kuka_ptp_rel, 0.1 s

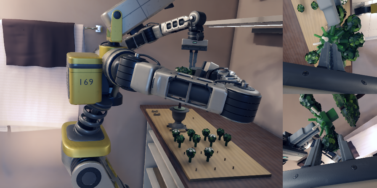R joints 79 49 -82 111 -17 33 30, 397 18 1095, -7 100 -7, -35 -9 -93, 34. L joints 113 24 -85 89 -68 104 -53, 427 75 1122, 0 0 -100, -86 52 0, 4. Torso joints 387. Base. Camera -163 -886 1255, 33 91 -25, 94 -33 6

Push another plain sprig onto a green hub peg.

R: GRIP(36.7)
L: GRIP(0.0)
